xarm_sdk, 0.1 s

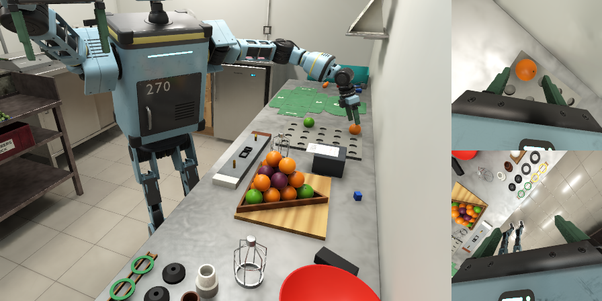R 529 -373 517, 9 0 -100, 0 -100 0, 110. L 395 765 80, 31 21 -93, 83 -54 16, 66. Base. Camera 1134 -448 608, -73 49 -47, 56 83 0
right.set_servo_cartesian([528.9, -372.6, 517.0, -179.9, -5.1, 0.0])
right.set_gripper_position(850)
left.set_servo_cartesian([395.3, 765.0, 79.7, 170.5, -19.6, 60.4])
left.set_gripper_position(512)
base.move(0.0, 0.0, 0.0)

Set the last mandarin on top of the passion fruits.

right.set_servo_cartesian([529.1, -372.5, 516.9, -179.9, -5.1, 0.0])
left.set_servo_cartesian([400.6, 767.5, 62.7, 170.5, -19.6, 60.4])
left.set_gripper_position(489)
base.move(0.1, 0.0, 0.0)
